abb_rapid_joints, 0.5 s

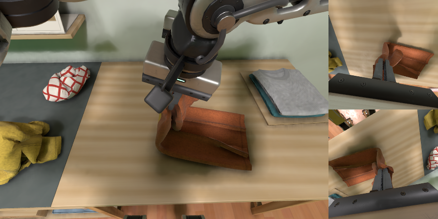R joints 111 25 -97 125 -85 73 -67, 333 -10 1008, 18 17 -97, 21 96 21, 2. L joints 105 -6 -104 59 -71 94 50, 475 -41 993, -6 16 -99, -22 -97 -14, 6. Torso joints 396. Base. Head 0 52. Camera 115 0 1262, 62 0 -79, 0 -100 0
T_ROB_R: MoveAbsJ [111.2,25.3,-96.9,124.6,-84.9,72.9,-67.3], vmax, fine, tool0;
T_ROB_R: g_MoveTo 2.3;
T_ROB_L: MoveAbsJ [104.6,-6.2,-104.2,58.6,-70.7,94.2,49.8], vmax, fine, tool0;
T_ROB_L: g_MoveTo 5.6;
Set_torso [396.1];
Set_base [0.0,0.0,0.0];
Set_head [-0.1,51.9];

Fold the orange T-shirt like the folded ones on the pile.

T_ROB_R: MoveAbsJ [109.8,20.3,-95.6,120.8,-84.7,72.4,-71.3], vmax, fine, tool0;
T_ROB_R: g_MoveTo 3.1;
T_ROB_L: MoveAbsJ [105.6,1.7,-105.0,66.6,-70.6,93.4,54.9], vmax, fine, tool0;
T_ROB_L: g_MoveTo 4.9;
Set_base [0.0,0.0,-5.2];
